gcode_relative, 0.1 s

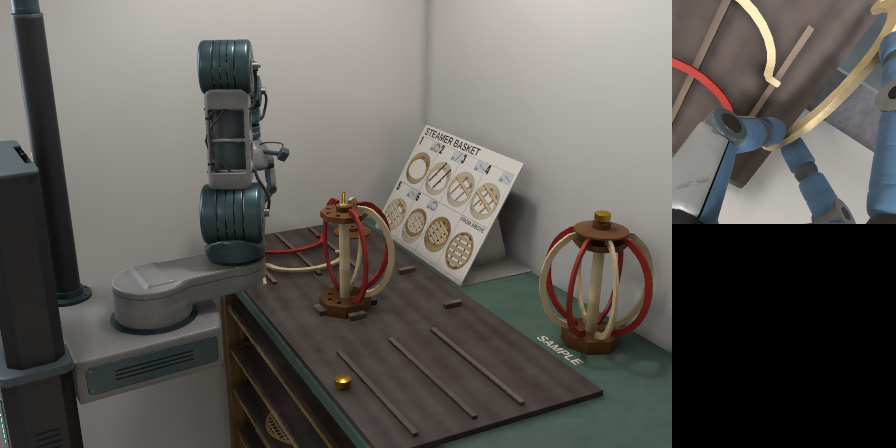R 373 269 168, 0 -1 -100, -96 28 0, 2, tips 0 -11 157, 102 0 154, 0 10 157, -105 0 152. Base. Camera -287 -1317 753, 45 82 -35, 87 -49 -2

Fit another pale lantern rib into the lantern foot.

G91 G1 X0.4 Y-11.6 Z6.5 A-0.1 B-0.4 C-0.7 S0.0
M100 (ring) 2.0 0.0 1.1
